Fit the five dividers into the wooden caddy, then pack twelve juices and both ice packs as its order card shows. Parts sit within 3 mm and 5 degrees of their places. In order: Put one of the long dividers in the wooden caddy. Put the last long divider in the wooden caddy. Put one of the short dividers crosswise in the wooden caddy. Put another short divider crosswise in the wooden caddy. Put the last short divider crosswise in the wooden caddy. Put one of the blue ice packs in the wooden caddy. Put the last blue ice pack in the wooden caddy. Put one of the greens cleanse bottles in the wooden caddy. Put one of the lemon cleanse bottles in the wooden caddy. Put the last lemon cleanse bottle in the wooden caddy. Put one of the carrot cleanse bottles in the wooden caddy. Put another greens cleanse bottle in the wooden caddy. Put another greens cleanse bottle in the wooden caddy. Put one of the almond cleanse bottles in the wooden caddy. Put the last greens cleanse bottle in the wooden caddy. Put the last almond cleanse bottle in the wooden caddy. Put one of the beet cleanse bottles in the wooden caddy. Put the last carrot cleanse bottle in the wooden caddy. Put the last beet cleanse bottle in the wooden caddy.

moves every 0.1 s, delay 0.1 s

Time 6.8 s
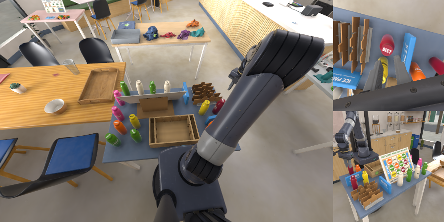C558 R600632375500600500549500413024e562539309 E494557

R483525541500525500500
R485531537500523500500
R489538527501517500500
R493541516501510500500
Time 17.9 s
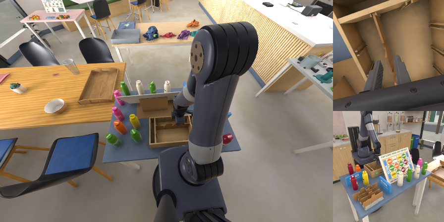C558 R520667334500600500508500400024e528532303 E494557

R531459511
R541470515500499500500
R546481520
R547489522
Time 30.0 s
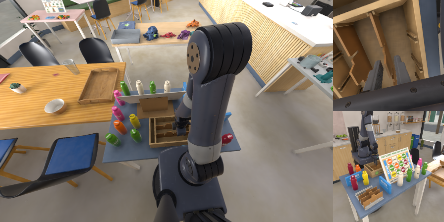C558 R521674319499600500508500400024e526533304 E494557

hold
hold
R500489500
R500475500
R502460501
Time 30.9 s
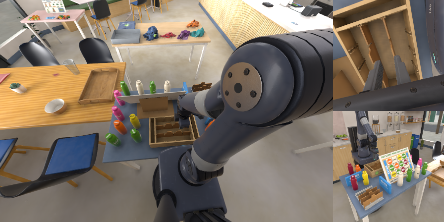C558 R523651323499600500508500400024e534525276 E494557

R529479542500499499500
R532488546
R532495546
R532500547
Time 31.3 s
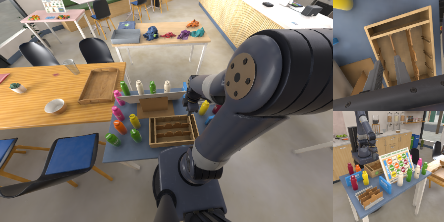C558 R535642341499600500508500400024e536525278 E494557

R532502547500499499500
R533502547
R532502547500499500500
R532502547
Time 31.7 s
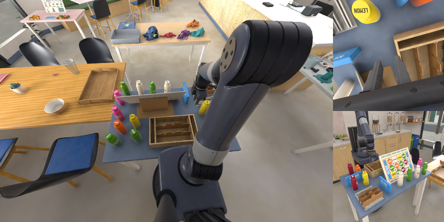C558 R551642363499600499510499400024e542530300 E494557

R532502546
R532502546
R531502545501499499500
R531503546
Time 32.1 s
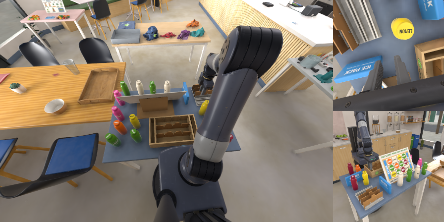C558 R564643384499600499510499401024e548539315 E494557

R531504546
R531509544500499500500
R530516542
R525527536
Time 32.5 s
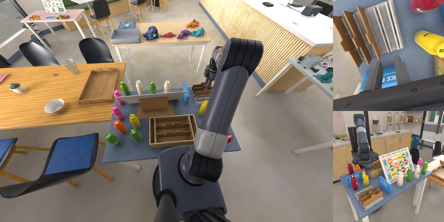C558 R576646401499600499512499401024e554549327 E494557

R519535528
R511533517
R505524506
R501513500
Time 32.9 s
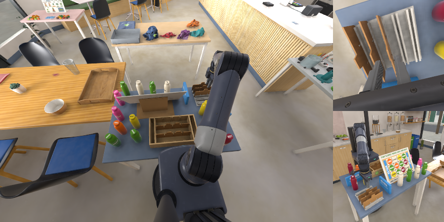C558 R583660411499600499512499401024e560566339 E494557

hold
hold
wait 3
R499499498
hold
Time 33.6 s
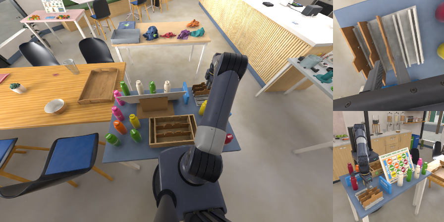C558 R583661412500600499512499401024e560567339 E494557

hold
hold
R499509498
R498519497
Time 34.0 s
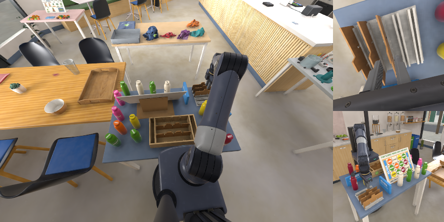C558 R582663411500600499512499401024e560567340 E494557

R499524497
R500522499
R500517499
R500510499
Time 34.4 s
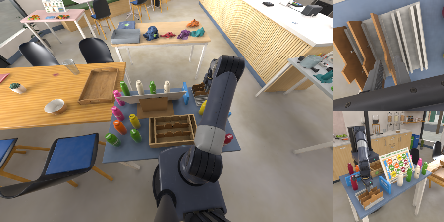C558 R582673411500600499512499401024e561571342 E494557

hold
hold
R500499499
hold
R500499499500500500476
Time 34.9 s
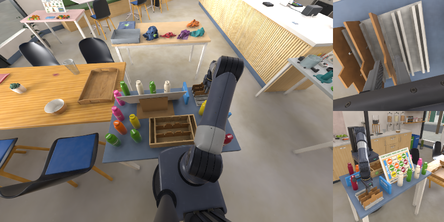C558 R582674411500600499512499401024e561572342 E494557

hold
hold
hold
hold
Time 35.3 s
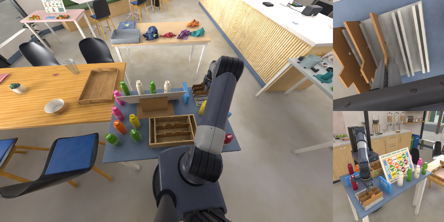C558 R582674411500600499512499401004e561572342 E494557

hold
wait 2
R500489499
R499476499
R497461495500498500500
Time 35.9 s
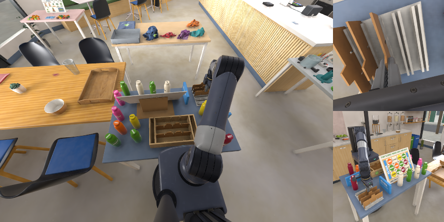C558 R582671411500600499512499401003e561571342 E494557

R494453490500495500500
R487453480499490500500
R480460471498485500500
R475470463498481500500
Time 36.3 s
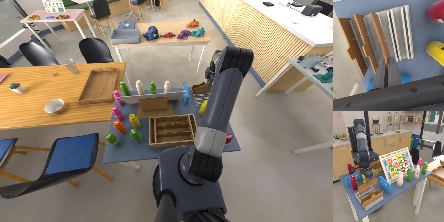C558 R578652405500600499522499403003e558559334 E494557

R473479458498479500500
R471486455498478500500
R470490454498477500500
R470493454497476500500
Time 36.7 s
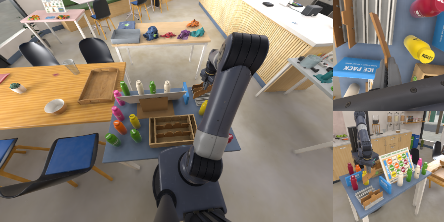C558 R565644385501600496555496417003e548540317 E494557

R470494454497476500500
R471495455498477499500
R471495454498477499500
R471495454498476499500
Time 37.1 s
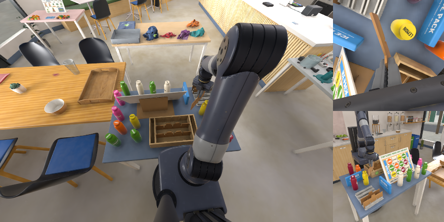C558 R552642365504600494581493442003e541532302 E494557

R470495455498476499500
R470495455498477499500
R471496455498477499500
R471500456498477499500
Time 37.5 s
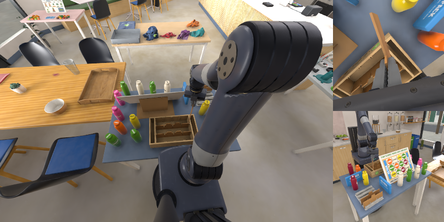C558 R541640348508600494595491470003e537527290 E494557

R471506457499477499500
R475517462499480499500
R480527469499484500500
R488528481499490500500
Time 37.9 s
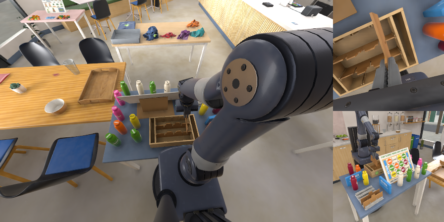C558 R529645331512599496599488501003e535525277 E494557

R495522492
R499512498
hold
hold
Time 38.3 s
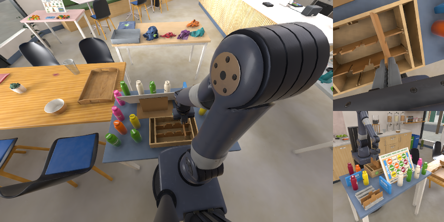C558 R527653327512599496599488507003e532526283 E494557

R500499500
R500500500
R500504501500499500500
R499507501
R499506502
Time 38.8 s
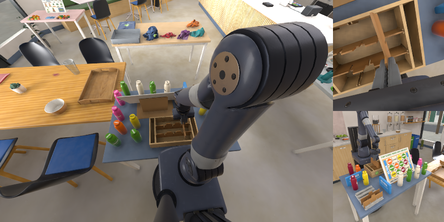C558 R527654327512599497599488508003e532526284 E494557

R500503503501500500500
R501503501503500500500
R500505498504500500500
R496504498
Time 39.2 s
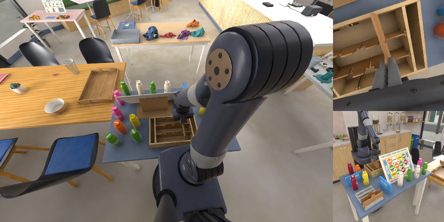C558 R527656328512599498599488508003e531526286 E494557

R494503498
hold
R499502499500500502500
R502503499499500505500
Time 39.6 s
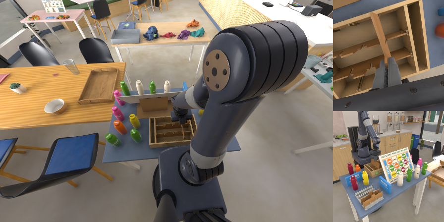C558 R525657327514599501599486508003e530526287 E494557

R505503500499500507500
hold
hold
hold
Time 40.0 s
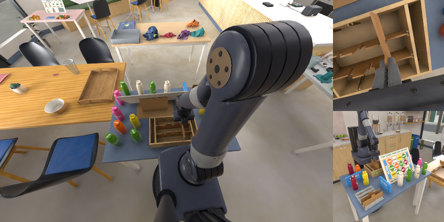C558 R526658327507600500599493508003e532527287 E494557

hold
hold
R501500500
hold
R501500500
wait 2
R502503500500500503500
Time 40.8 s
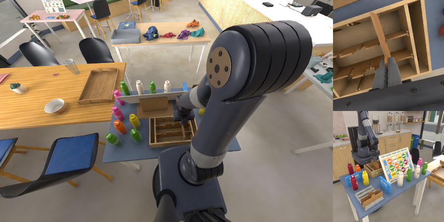C558 R527659327507600500599493508003e532527287 E494557

R503506500500500505500
R504508500500500504500
R503510500500500503500
R502516500
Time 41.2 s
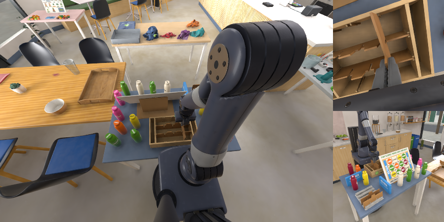C558 R528661327501600500600499508003e533527290 E494557

R501522500500500501500
R501523500
R501520499
R500514499
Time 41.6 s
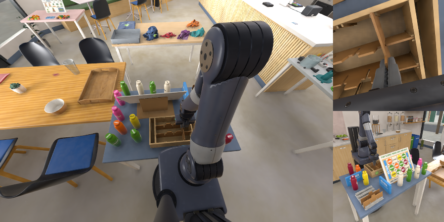C558 R528671327500600500600500508003e532531301 E494557

R500508500500500500521
R501504500
hold
hold
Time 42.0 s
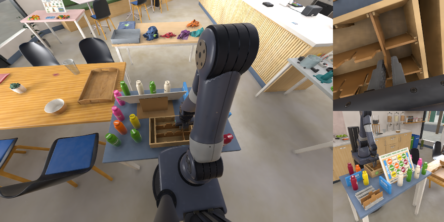C558 R528674327500600500600500508018e531534307 E494557

hold
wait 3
R500489499
R500476500
R501461501500501500500
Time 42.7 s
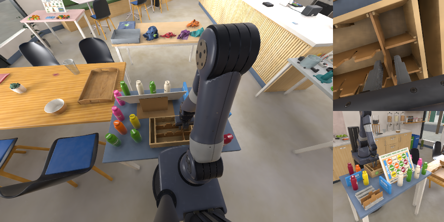C558 R528672327500600500600500508024e531533304 E494557

R503452504500502500500
R508450513500506500500
R514456523499511500500
R520468534499516500500
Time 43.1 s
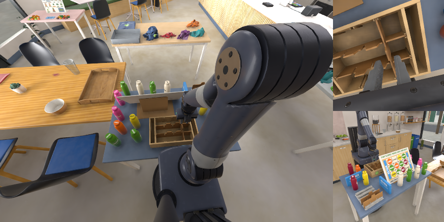C558 R530651331500600500600500501024e535525280 E494557

R525479542500519500500
R527488546500521499500
R528494547500522499500
R528498548500523500500
